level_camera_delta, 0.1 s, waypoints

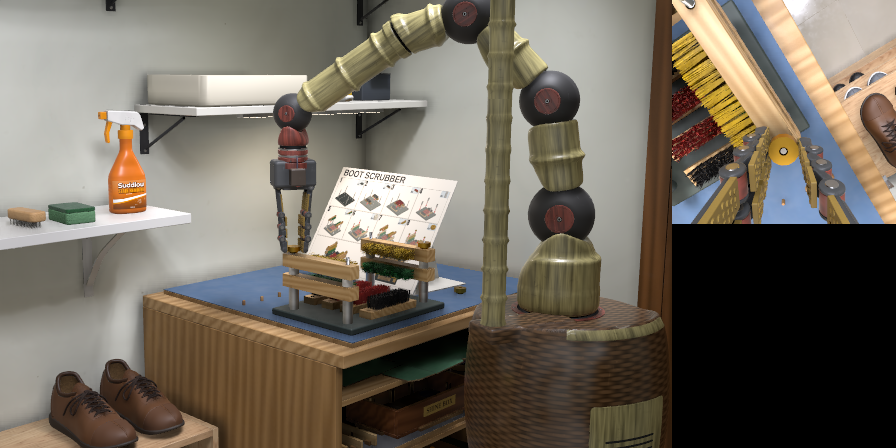R -89 365 1926, 0 100 1, -96 1 -29, 27. Base. Camera 541, 0 17 99, 100 -1 0

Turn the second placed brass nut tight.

R500500500500584501492 B500500500
